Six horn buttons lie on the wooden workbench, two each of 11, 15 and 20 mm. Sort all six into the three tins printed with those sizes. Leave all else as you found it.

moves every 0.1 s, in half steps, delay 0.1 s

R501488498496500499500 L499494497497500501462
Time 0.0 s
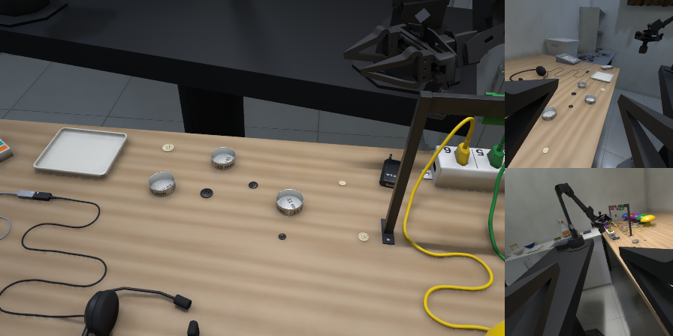C543 R406570452599508493493500400066 L537584396402508482484521596066

L498494496498500499500
L493494493499500494500
L481498489502500487500
L469502486503502478500
L456508480506500470500
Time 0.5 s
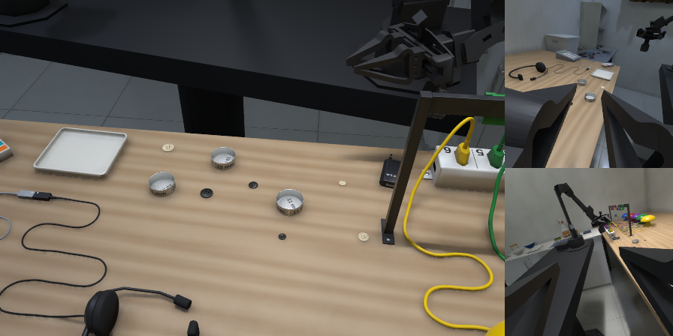C543 R406570452599508493493500400066 L535585396403514482485518597028

L448512474509498465500
L443512471512494465500
L439510468512490465500
L438512467512486467500
L434518465514482469500
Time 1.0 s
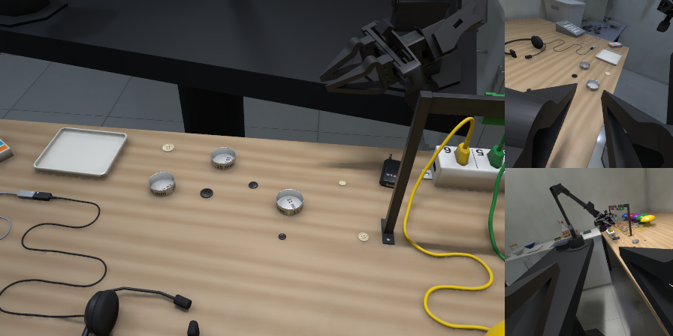C543 R406570452599508493493500400066 L525591391410540482484508598028

L433520464515478471500
L428518463515474474500
L427518465514470476500
L425518464512468479500
L426516467510466482500
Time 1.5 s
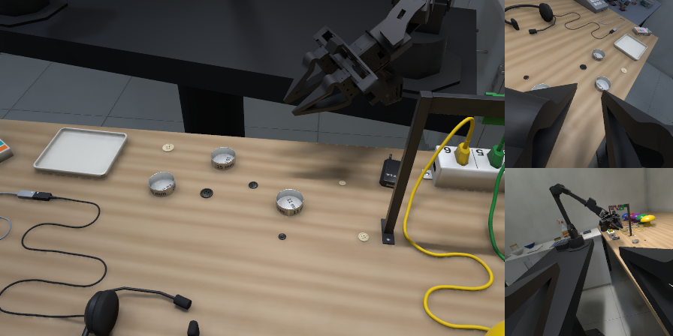C543 R406570452599508493493500400066 L512597386424559474467499594028

L425516468507464486500
L426518469506462487500
L425518471502460489500
L431516473500462493500
L439510476498468496500
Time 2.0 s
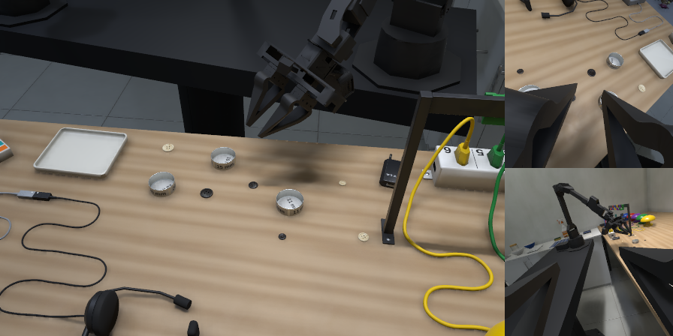C543 R406570452599508493493500400066 L499604382440569460442496581028

L446504476494472501500
L451506476494474501500
L446510476494468501500
L438516477495464504500
L437520479494462505500
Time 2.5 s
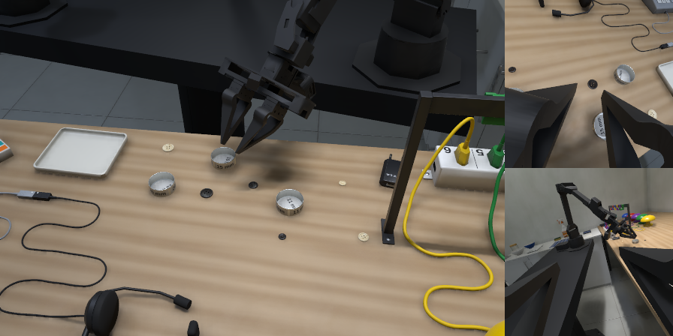C543 R406570452599508493493500400066 L491609378451570448426498567028

L439518483490466508500
L446516483488472507500
L455514484489478505500
L465510488492486504500
L475504490495492504500
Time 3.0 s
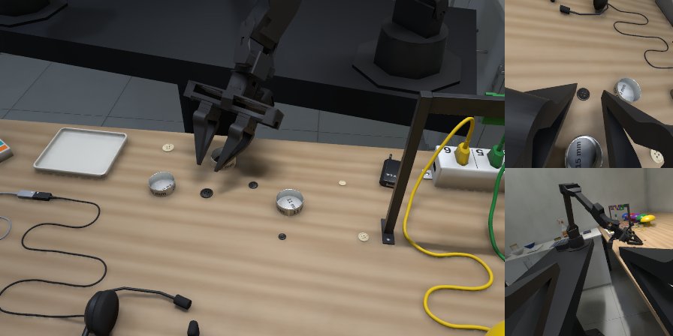C543 R406570452599508493493500400066 L483616375462567436414499551028

hold
L485490494
hold
hold
L487486491496500502500
